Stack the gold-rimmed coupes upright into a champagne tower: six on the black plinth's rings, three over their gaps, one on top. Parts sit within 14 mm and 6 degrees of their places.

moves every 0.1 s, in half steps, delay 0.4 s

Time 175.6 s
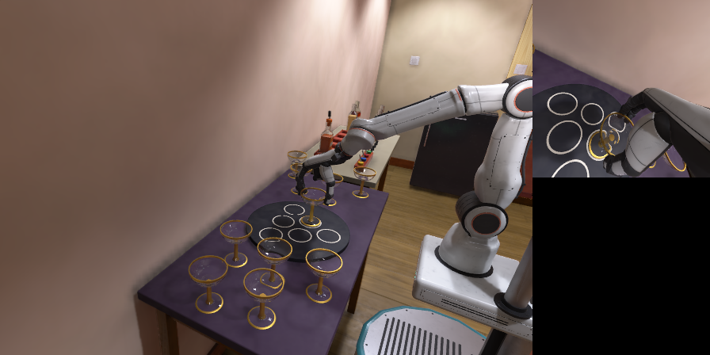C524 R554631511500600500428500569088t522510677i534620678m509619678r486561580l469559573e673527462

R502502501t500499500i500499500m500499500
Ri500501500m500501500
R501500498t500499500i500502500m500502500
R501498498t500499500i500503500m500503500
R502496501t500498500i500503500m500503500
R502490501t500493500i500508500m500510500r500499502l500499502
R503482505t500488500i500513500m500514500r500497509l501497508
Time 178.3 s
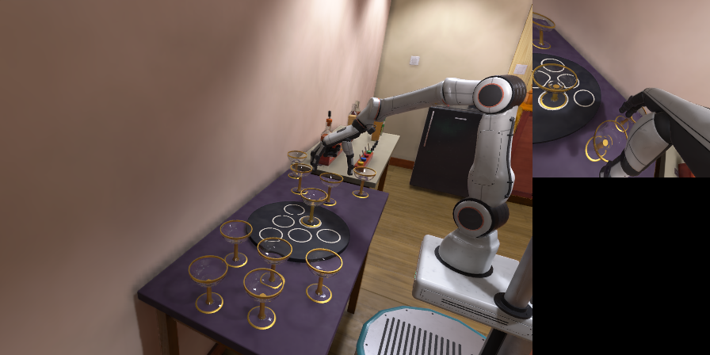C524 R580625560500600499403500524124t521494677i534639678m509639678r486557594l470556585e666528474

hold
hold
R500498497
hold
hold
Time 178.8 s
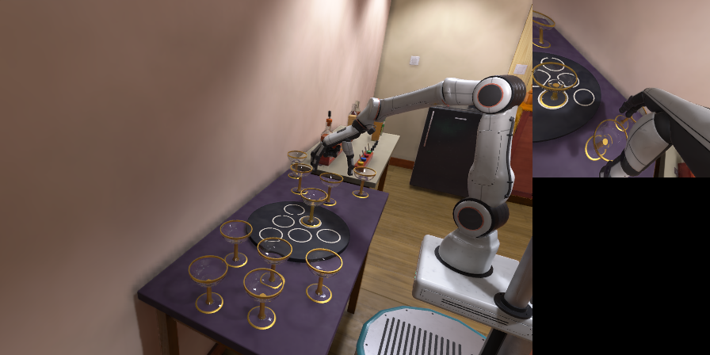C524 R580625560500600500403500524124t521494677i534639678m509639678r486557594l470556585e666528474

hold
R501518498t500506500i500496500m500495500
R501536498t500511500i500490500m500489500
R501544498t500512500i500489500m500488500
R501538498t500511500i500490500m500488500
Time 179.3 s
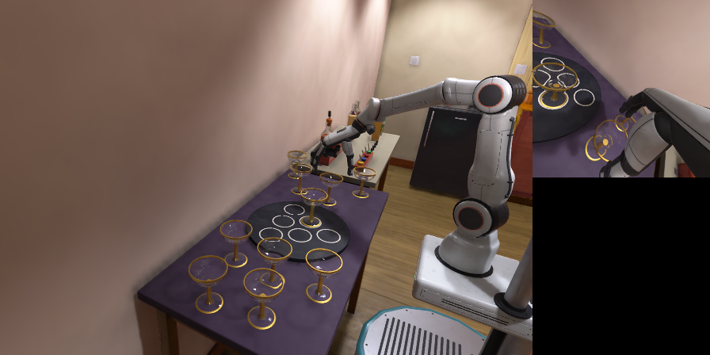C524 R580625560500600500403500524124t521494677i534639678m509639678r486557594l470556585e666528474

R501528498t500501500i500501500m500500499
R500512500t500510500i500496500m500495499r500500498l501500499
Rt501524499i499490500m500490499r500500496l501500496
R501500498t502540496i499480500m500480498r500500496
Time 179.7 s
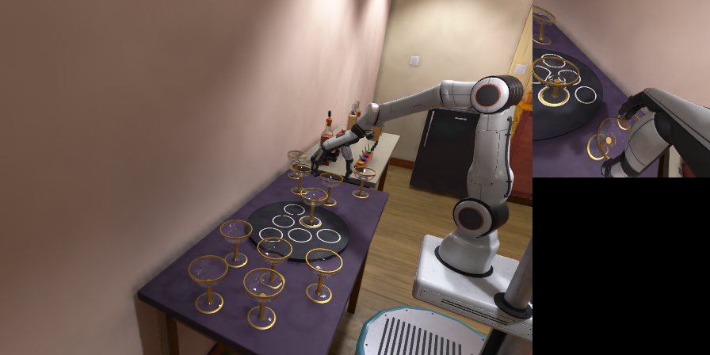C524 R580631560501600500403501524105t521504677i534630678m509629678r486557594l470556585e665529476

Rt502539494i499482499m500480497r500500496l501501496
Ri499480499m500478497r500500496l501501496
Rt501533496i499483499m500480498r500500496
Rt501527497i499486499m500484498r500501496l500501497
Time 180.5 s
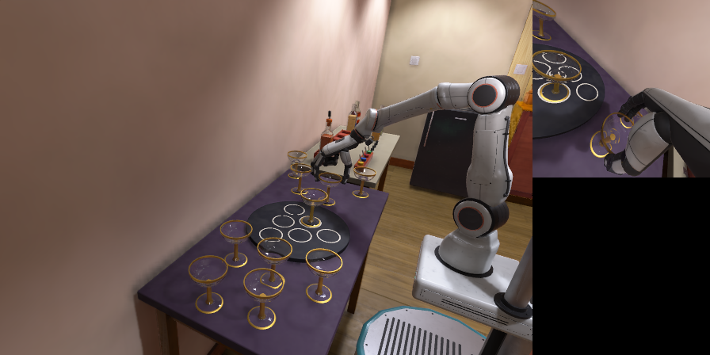C524 R580635559500600500403500524088t522513677i534622678m509623678r486557586l470557578e664529477

R501498498t500513499i499495500m500492499r500502498l500501498
R501488498t500515499i499494500m500491499
R497476497t500516499r500502499
R490458494500498500500r499502499
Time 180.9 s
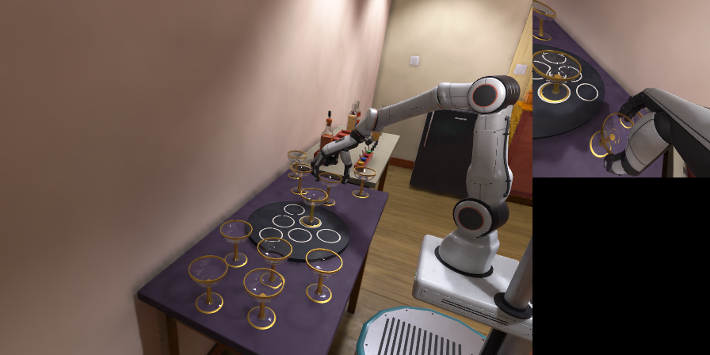C524 R580635559500600500403500524089t522512677i534622678m509623678r486558581l469558574e664529477

R477446483
R456444468500496500500
R434454454500494500500
R421470445500494500500
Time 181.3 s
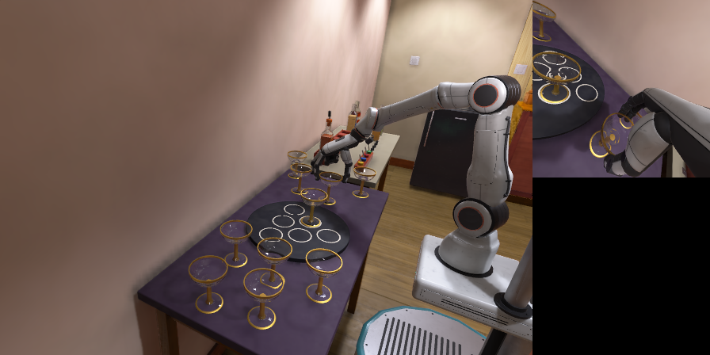C524 R579632559500600500403501524089t522512677i533622678m509623677r486560580l469559572e665529476

R416484441500494500500
R416494441499492502500
R418498443500494503500
R426502448500494503500
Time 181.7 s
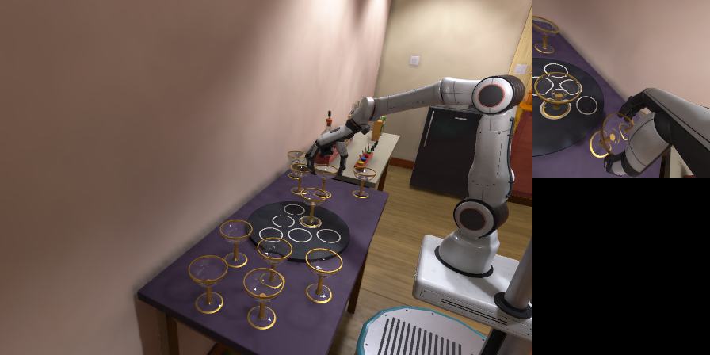C524 R568622552501600500402501521089t521512677i533622678m509623677r485561580l469559572e664529473

R437506454
R455510469500496503500
R473512479
R489506491
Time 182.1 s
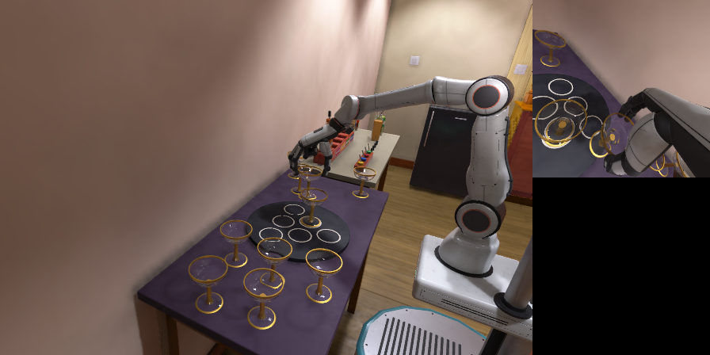C524 R550621539501600500401501517089t521512677i533622678m509623677r485561580l469559572e658530475

hold
R503498500
hold
hold
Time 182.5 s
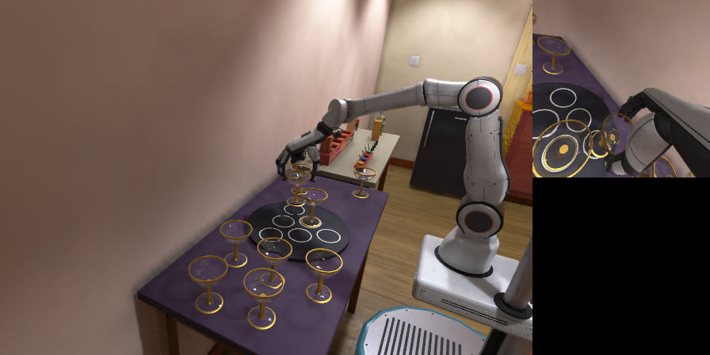C524 R541623533501600500401501514089t521512677i533622678m509623677r485561580l469559572e655531476

hold
hold
hold
hold
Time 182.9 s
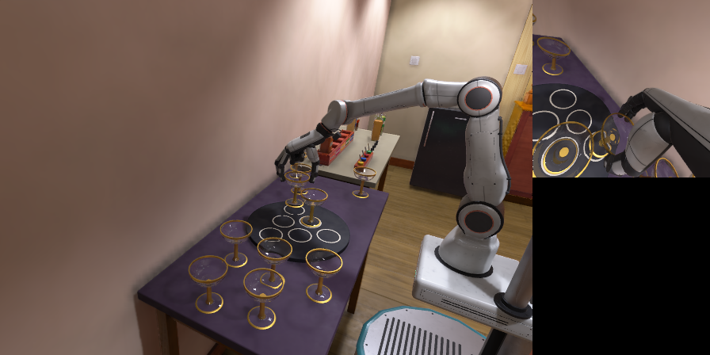C524 R541624533501600500401501514089t521512677i533622678m509623677r485561580l469559572e655530476

R503496503
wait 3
R503508500
R504520498
R504526498
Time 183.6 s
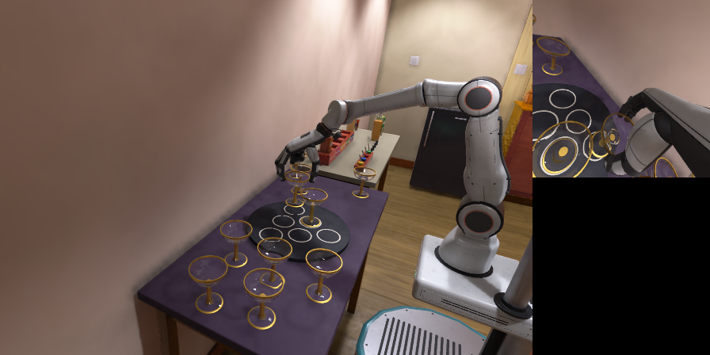C524 R541623533501600500401501514089t521512677i533622678m509623677r485561580l469559572e655531476

R503522500
R503516500
R503508500
R503502500
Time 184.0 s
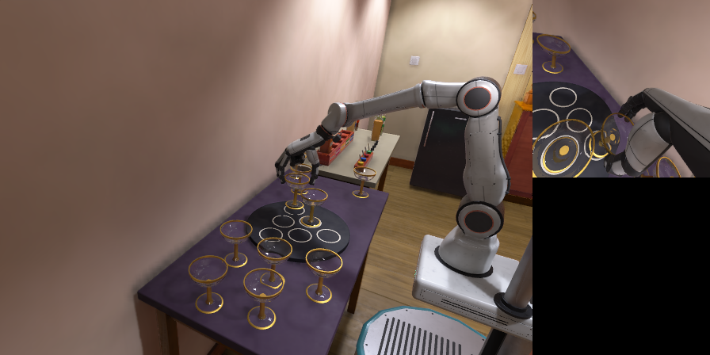C524 R541627533501600500401501514089t521512677i533622678m509623677r485561580l469559572e654531476

R503500500
hold
R501498498
hold
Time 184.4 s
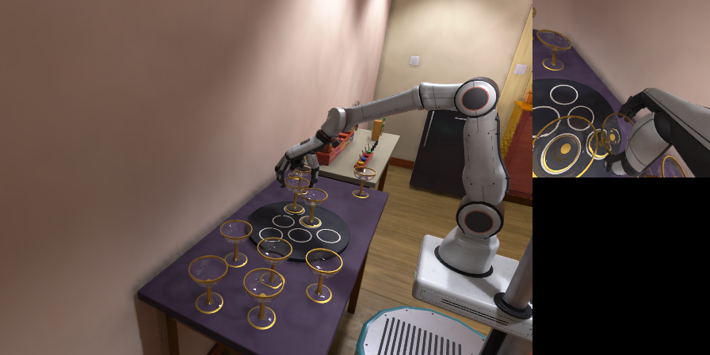C524 R541630533501600500401501514089t521512677i533622678m509623677r485561580l469559572e653531477

hold
R503498500t500512500i500496500m500493500
R503500500t500504500i500499500m500498500
Rt500499500i500501500m500501500
Rt500499500i500501500m500501500
R502498501t500498500i500502500m500502500
R502494501t500498500i500502500m500502500
R502488501t500493500i500506500m500505500r500499502l500499502
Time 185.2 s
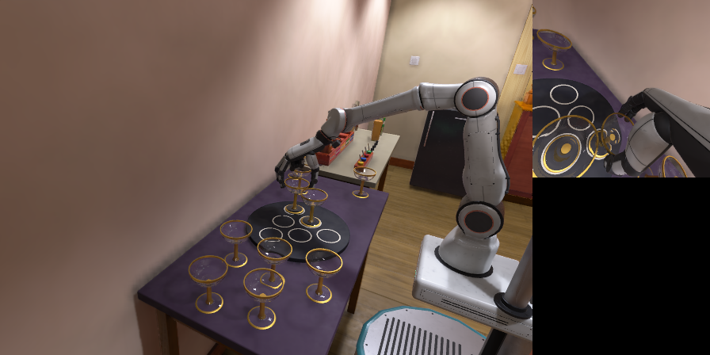C524 R541631533500600500401500514090t521511677i534623678m509623678r485561580l469559572e653531477

R503478503t500489500i500511500m500510500r500500505
R506466518500504500500t500486500i500513500m500513500r500498505l501497507
R510458538500510500500i500508500m500509500r501496506l501499504
R517462567500522500500r501496506l502497505
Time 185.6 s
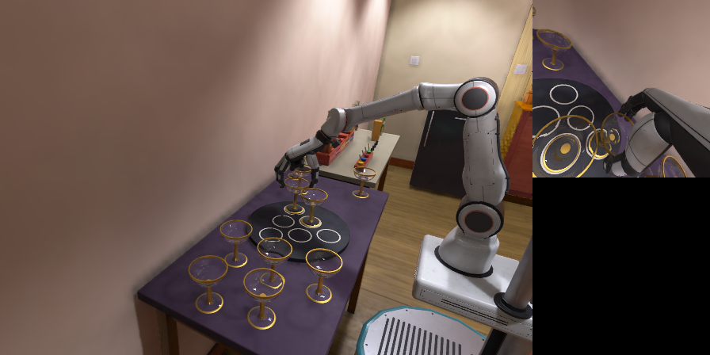C524 R541630533501600500401501514095t522509677i534625678m509626678r485561580l469559572e653531477

R520472593500534500500r500498505l501498504
R522486606500538500500l501498504
R523494609500538500500r500500503
R524502607502538501500r500500503l501500502
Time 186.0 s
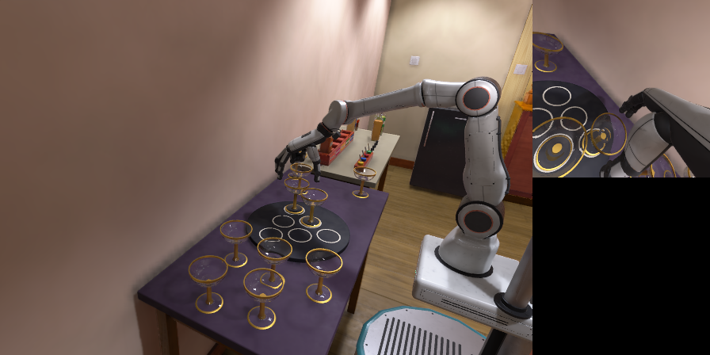C524 R542623539501600500402501519123t521494677i534639678m509638678r486557586l469557578e654531477

R522506606503538500500l500501502
R520510591503534500500r500501502
R517514575503528500500l500501501
R511514552503520500500
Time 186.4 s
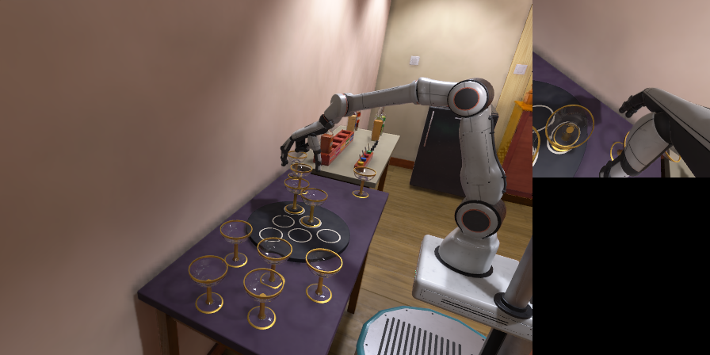C524 R547620562500600498411501546124t521494677i534639678m509639678r486556591l470554582e652532482

R507512532504512498500
R504506514
hold
hold
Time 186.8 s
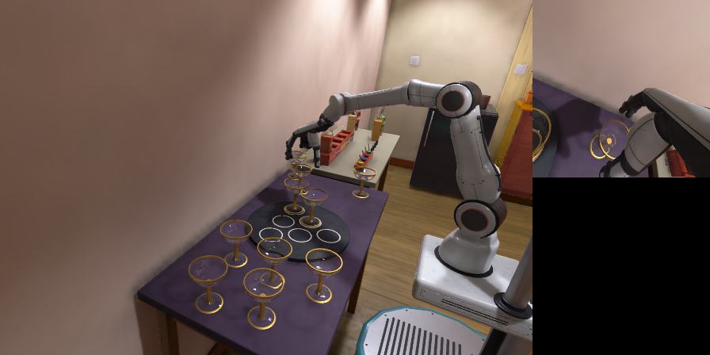C524 R551624582500600498425501566124t521494677i534639678m509639678r486557594l470555584e648536490

hold
hold
hold
R500498497
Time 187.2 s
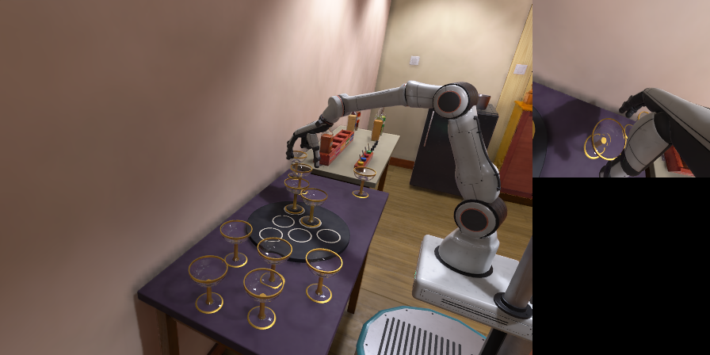C524 R552624584500600500427501568124t521494677i534639678m509639678r486557594l470555584e648537491

hold
hold
hold
R500518497t500506500i500495500m500494500
R498536496t500511500i500490500m500488500
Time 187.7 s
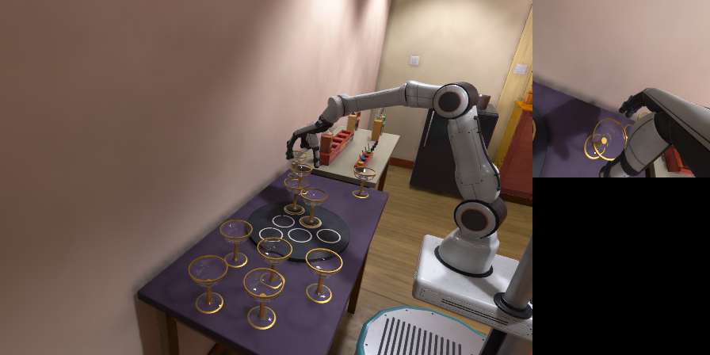C524 R552624583501600500427501568124t521494677i534639678m509639678r486557594l470555584e647537491

R498546496t500512500i500489500m500488500
R501538498t500511500i500489500m500488500
R504524498t500504500i500496500m500495500
R503510500t500504500i500496500m500495500
R501502498t500499500i500501500m500499500
